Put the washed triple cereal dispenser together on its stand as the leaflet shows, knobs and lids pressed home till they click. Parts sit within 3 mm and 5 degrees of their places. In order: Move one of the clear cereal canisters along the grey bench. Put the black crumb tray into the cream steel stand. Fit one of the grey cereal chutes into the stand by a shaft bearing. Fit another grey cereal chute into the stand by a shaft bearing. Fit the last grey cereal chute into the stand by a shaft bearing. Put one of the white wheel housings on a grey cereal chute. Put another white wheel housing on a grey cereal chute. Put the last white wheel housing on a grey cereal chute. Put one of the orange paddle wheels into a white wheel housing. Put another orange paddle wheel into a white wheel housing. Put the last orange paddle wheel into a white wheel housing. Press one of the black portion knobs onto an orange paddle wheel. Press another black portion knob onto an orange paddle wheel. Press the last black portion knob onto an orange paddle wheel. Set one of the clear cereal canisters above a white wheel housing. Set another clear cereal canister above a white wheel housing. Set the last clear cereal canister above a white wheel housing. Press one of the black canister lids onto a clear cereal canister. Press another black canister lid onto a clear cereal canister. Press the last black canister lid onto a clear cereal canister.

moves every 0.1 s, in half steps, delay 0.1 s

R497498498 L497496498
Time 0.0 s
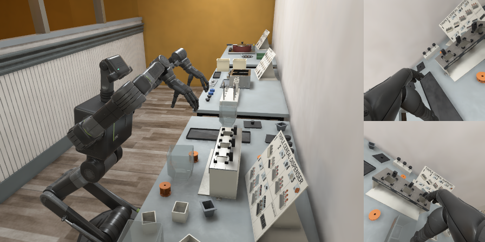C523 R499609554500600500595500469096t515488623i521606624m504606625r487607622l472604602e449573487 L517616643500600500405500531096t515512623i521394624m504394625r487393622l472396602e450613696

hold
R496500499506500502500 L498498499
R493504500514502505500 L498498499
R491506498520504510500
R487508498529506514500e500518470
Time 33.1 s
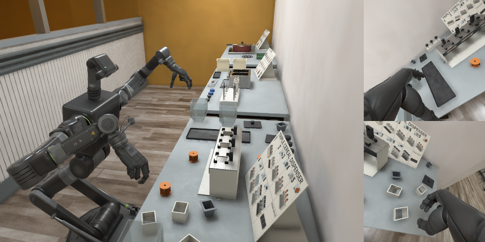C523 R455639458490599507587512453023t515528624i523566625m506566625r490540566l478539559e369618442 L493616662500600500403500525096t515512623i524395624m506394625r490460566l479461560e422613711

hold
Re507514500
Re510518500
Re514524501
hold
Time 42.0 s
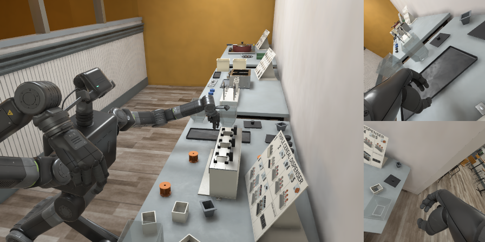C523 R445589381490599507587512453023t515528624i523566625m506566625r490540566l478539559e361578382 L545677637500600500469500405022t515472625i524434626m506435625r490460566l478461560e461650616

L506548509
L500524503
hold
L498498499
hold
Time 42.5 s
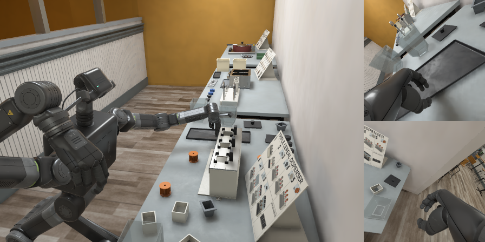C523 R445589381490599507587512453023t515528624i523566625m506566625r490540566l478539559e361578382 L548688640500600500477500403022t515472625i524434626m506435625r490460566l478461560e464653613

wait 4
L498496499
hold
L498496499
hold
hold
L499506502
L499518502
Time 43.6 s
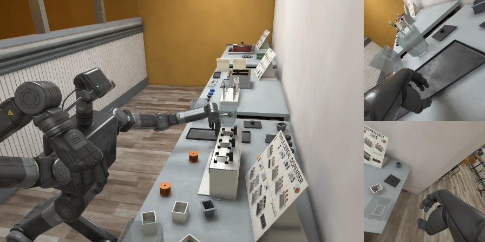C523 R445589381490599507587512453023t515528624i523566625m506566625r490540566l478539559e361578382 L548688640500600500477500403022t515472625i524434626m506435625r490460566l478461560e463653613

L500532500
L500538500
L498536499
L498526499
hold
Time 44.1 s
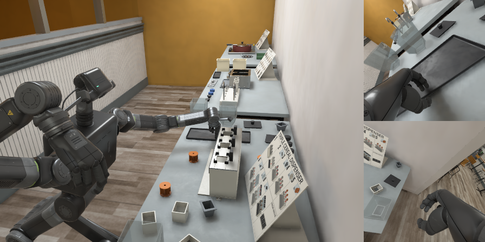C523 R445589381490599507587512453023t515528624i523566625m506566625r490540566l478539559e361578382 L548696640500600500477499403022t515472625i524434626m506435625r490460566l478461560e463656612

L499502502
hold
L498500499
L498500499m501499500
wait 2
Lt500494500i500505500m500505500
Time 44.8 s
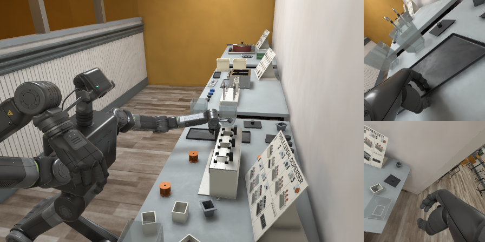C523 R445589381490599507587512453023t515528624i523566625m506566625r490540566l478539559e361578382 L548697640500600500477500403023t515472625i524434625m507434625r490460566l478461560e463657612

L499502502
L500506500i500506500m500505500
L498508499t500495500i500506500m500505500
Lt500495500i500506500m500505500
Lt500495500i500507499m500505500
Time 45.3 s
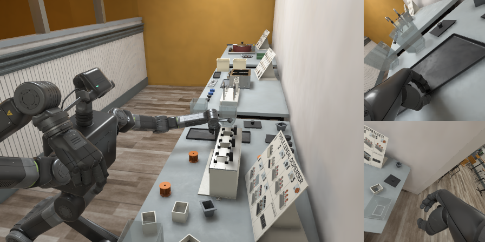C523 R444589381490599507587512453023t515528624i523566625m506566625r490540566l478539559e361578382 L547697641501600500477500403010t515465625i524439626m507441625r490460566l478461560e462657612

Lt500500499i499508499m500505500
Li499508499m500505500
Lt501489497i499505498m499504498l500500499
Lt503470488i497513494m499511493r500499498l501500497
L500508497t506456474i495519489m498518487r500500497
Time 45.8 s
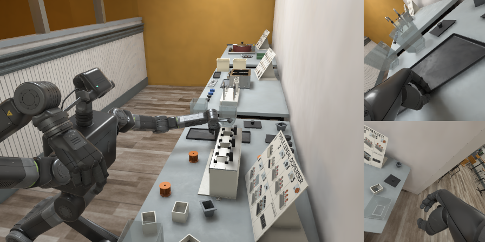C523 R444589381490599507587512453023t515528624i523566625m506566625r490540566l478539559e361578382 L547698640501600500477500403000t515462624i524448625m506448625r490460566l478461560e462657612

Lt507454469i494521488m498521486r500500497l501499497
Lt507454469i494522487r500500497l501500497
Lm498521486r500500497
Lr500500497l500500498
L500500500r500500497l500500498
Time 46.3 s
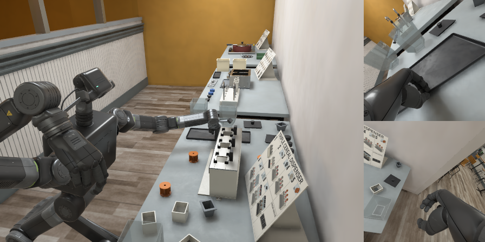C523 R444589381490599507587512453023t515528624i523566625m506566625r490540566l478539559e361578382 L547698640500600500477500403000t515460624i523448624m506448624r490460561l479461555e462657612

L500492500
L500474500r500499497l500499498e500486507
L500450500
L497434500
L498430499
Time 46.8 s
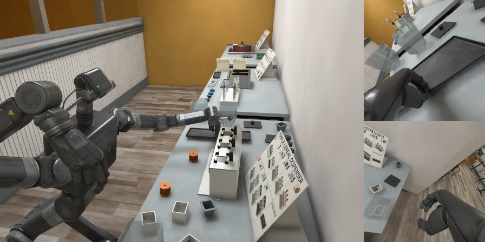C523 R445589381490599507587512453023t515528624i523566625m506566625r490540566l478539559e361578383 L548692640500600500477500403000t515459623i523448625m506448625r490459557l479459552e463655613

L498430499t508456470m498523484r499499499l500499499
L500430500
L498430499t507458471i494525486r500498499
L498426499
L498414499t507460473i493527485m497526481
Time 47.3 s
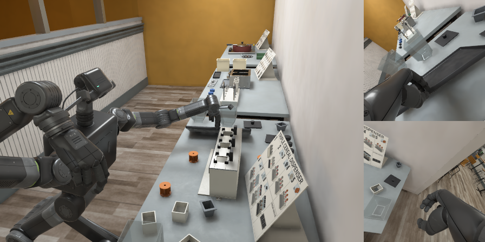C523 R445589381490599507587512453023t515528624i523566625m506566625r490540566l478539559e361578383 L548673640500600499477499403000t515456622i524445626m506445626r490457556l478458551e466648613

L498400499
L498388499
L500384497
L500384497
L498384499
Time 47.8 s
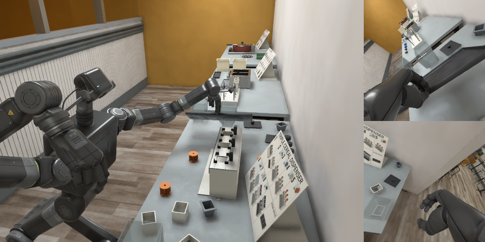C523 R445589381490599507587512453023t515528624i523566625m506566625r490540566l478539559e361578383 L548647640500600499477499403000t515456622i525445626m507445626r490457556l478458551e473636610

L497394500
L497406498t507461474m497528480e519440484
L497428498
L498450499
L498470499
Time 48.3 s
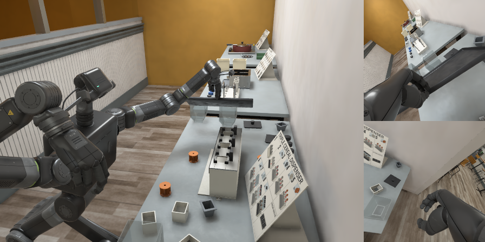C523 R445589381490599507587512453023t515528624i523566625m506566625r490540566l478539559e361578383 L547627640500600499477499403000t515456622i525445626m506445626r490457556l478458551e477624607

hold
hold
hold
B500500503
B500500511
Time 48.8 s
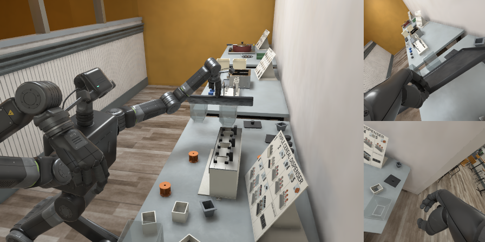C523 R445589381490599507587512453023t515528624i523566625m506566625r490540566l478539559e361578382 L547625640500600499477499403000t515456622i525445626m506445626r490457556l478458551e478622606

B500501523
Lt507462475m497528479 B500501536
L499496502501500498500 B500501547
B501501557
B501501565
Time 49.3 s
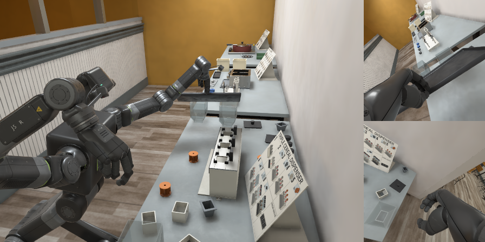C523 R460589390490599506592512464023t515528624i523566625m506566625r490540566l478539559e373578381 L530625659500600499489499401000t515456622i525445626m507445626r490457556l478458551e468622615

B500501571
B500502575
B501502578
B501502577
B500502576
